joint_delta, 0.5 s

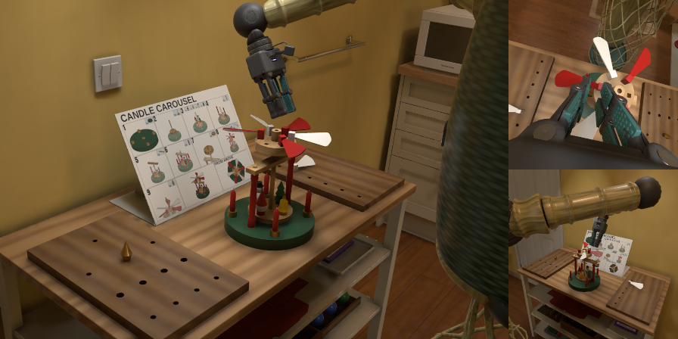R joints 113 59 52 100 123 91 47, 623 -388 306, -50 15 -85, 28 96 1, 20. Torso joints 822. Base. Camera 143 893 752, 36 -84 -41, -91 -41 6

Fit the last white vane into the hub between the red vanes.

R479482482427401553247500 T499
